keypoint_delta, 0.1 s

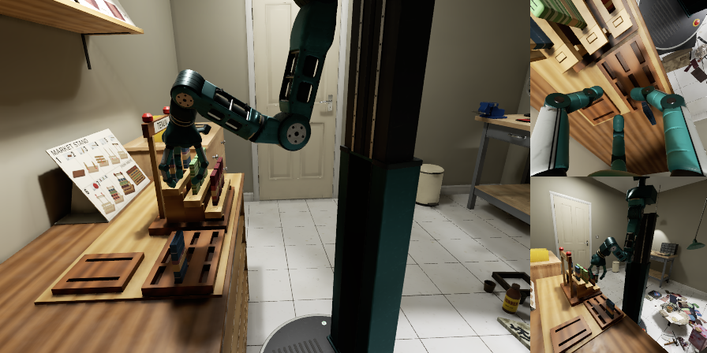R -224 250 736, -9 100 1, 48 5 -88, 50, tips 0 -35 152, 25 15 152, -30 18 152. Base. Camera 472, -1 32 95, 100 3 0

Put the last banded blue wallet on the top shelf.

R504520444494499502499500495i501501500m500500500 B500500500
